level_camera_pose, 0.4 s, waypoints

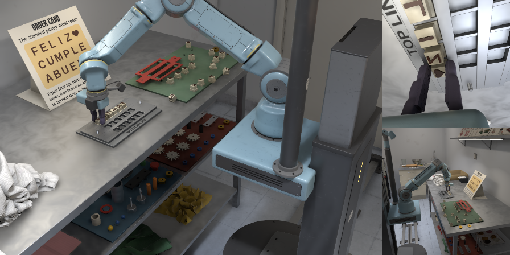R -304 856 1368, 1 100 1, 84 -1 -54, 23. Base. Camera 1739, -1 55 84, 100 1 0
R424714592501600501584499446023 B500500500

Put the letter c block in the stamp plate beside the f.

R425708592501600501584500445023
